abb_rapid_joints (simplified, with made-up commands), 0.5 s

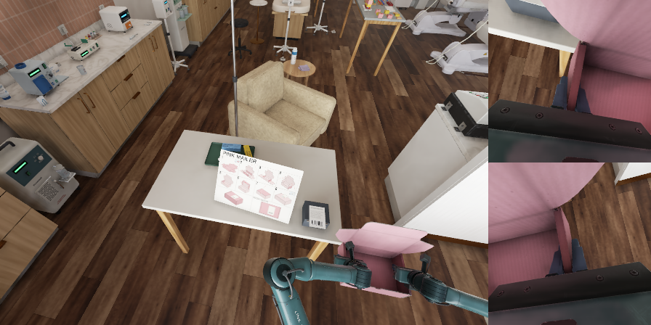R joints 91 43 -85 124 -119 90 -99, 470 -138 920, 55 -1 -84, -2 -100 0, 9. L joints 114 33 -110 121 -110 73 -89, 472 92 920, 55 -1 -83, -3 -100 -1, 9. Torso joints 287. Base. Camera 100 454 1929, 63 11 -76, 17 -98 0
T_ROB_R: MoveAbsJ [91.2,43.3,-84.7,124.1,-118.8,89.6,-99.1], v10, fine, tool0;
T_ROB_R: g_MoveTo 9.4;
T_ROB_L: MoveAbsJ [114.0,32.7,-109.5,120.7,-110.1,72.8,-89.2], v10, fine, tool0;
T_ROB_L: g_MoveTo 9.4;
Set_torso [287.1];
Set_base [0.0,0.0,0.0];

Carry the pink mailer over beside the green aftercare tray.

T_ROB_R: MoveAbsJ [91.3,43.2,-84.8,124.0,-118.7,89.8,-99.2], v150, fine, tool0;
T_ROB_R: g_MoveTo 7.5;
T_ROB_L: MoveAbsJ [114.0,32.7,-109.6,120.7,-110.2,72.9,-89.2], v100, fine, tool0;
T_ROB_L: g_MoveTo 7.5;
Set_base [-35.7,91.4,-7.1];
